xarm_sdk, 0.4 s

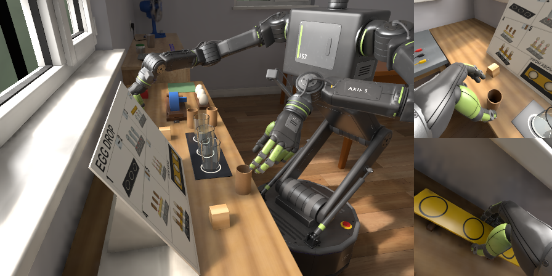R 667 -348 48, 4 10 -99, 91 -42 0, 52, tips 15 12 124, 21 79 126, 4 79 125, -13 79 122, -28 74 109. L 534 199 107, 42 -37 -83, -67 -74 -1, 73, tips 15 -3 124, 24 -91 126, 6 -91 126, -10 -41 66, -21 -39 59. Base. Camera 971 640 482, -48 -74 -46, -84 55 -1
right.set_servo_cartesian([666.8, -348.4, 48.0, -179.8, -6.0, 65.1])
right.set_gripper_position(458)
right.move_thumb(15.1, 11.9, 124.4)
right.move_index(21.1, 78.6, 125.7)
right.move_middle(4.1, 78.7, 125.4)
right.move_ring(-12.7, 78.9, 121.8)
right.move_little(-27.8, 74.2, 109.2)
left.set_servo_cartesian([534.3, 199.3, 107.3, -179.6, -34.2, -42.5])
left.set_gripper_position(649)
left.move_thumb(15.0, -2.8, 124.5)
left.move_index(24.0, -91.2, 125.6)
left.move_middle(6.4, -91.0, 125.6)
left.move_ring(-9.8, -40.7, 66.3)
left.move_little(-21.1, -39.4, 59.4)
base.move(0.0, 0.0, 0.0)

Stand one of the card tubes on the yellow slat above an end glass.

right.set_servo_cartesian([661.4, -345.8, 65.0, -179.8, -6.1, 65.1])
right.set_gripper_position(328)
right.move_thumb(14.8, 22.5, 123.4)
right.move_index(21.0, 72.8, 125.1)
right.move_middle(4.2, 74.8, 125.1)
right.move_ring(-12.5, 77.4, 121.6)
right.move_little(-27.7, 74.5, 109.2)
left.set_servo_cartesian([534.4, 199.3, 107.2, -179.6, -34.2, -42.5])
left.set_gripper_position(648)
left.move_thumb(14.8, -2.2, 124.5)
left.move_index(24.0, -92.0, 125.6)
left.move_middle(6.4, -91.9, 125.6)
left.move_ring(-9.9, -40.6, 65.8)
left.move_little(-20.8, -39.4, 59.6)
base.move(0.1, 0.1, 0.0)
